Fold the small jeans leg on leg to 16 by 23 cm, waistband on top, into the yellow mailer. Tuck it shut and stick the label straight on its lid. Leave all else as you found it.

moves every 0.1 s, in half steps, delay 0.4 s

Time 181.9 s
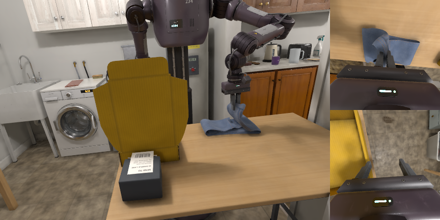C521 R426579438479593469403478499081e457531544 L568580449505600501400505493008e625496483

L500500502
L486504504500502494500e480490470
L474510506502504486500e461484441
L470512502502504484500e449482433
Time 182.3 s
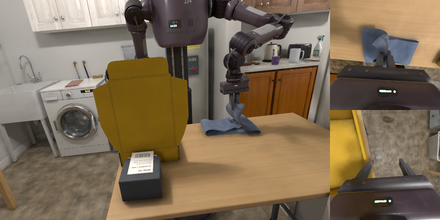C521 R425580438480593469402478499081e457531544 L567580449506600501400506493008e625496483

L472514502502504484500e445482437
L476514504500504484500e441480441
L478516506500504484500e437484447
L482516506500504484500e435488453
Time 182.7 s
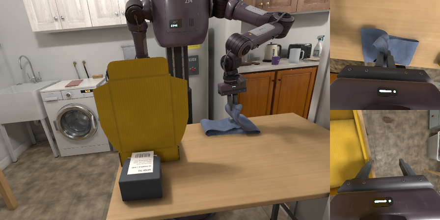C521 R425579439479593469402478499081e457531544 L564581449510599502401510495008e621494477

L482518504502504484500e433492459
L482518504502502484500e432494465
L484518504502502484500e432496471
L486520504502502484500e434500477
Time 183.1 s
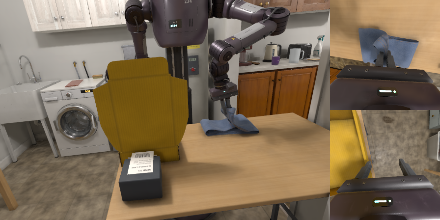C521 R425580438479593469402478499081e457531544 L559585449522598502402522498008e608490464

L486522504502502486500e434504483
L486524504500502486500e434506487
L488524504500500486500e434508491
L490524504502500486500e434512497
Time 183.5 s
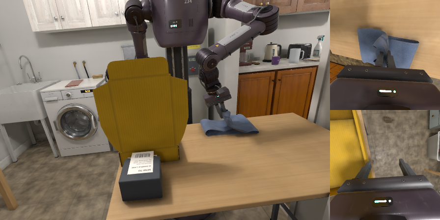C521 R425580438479593469402478499081e457531544 L555589450534594503406534500008e594489456

L492524504502502486500e440512501
L496514504e462508501
hold
hold
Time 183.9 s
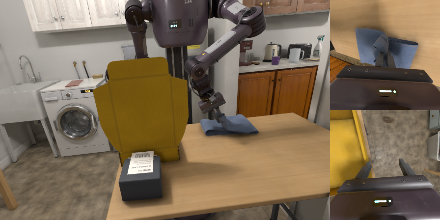C521 R425580438479593469402478499081e457531544 L552595450544590504410544501008e579490453

L504500502500500500500
hold
L500498502
L500498502500500500503
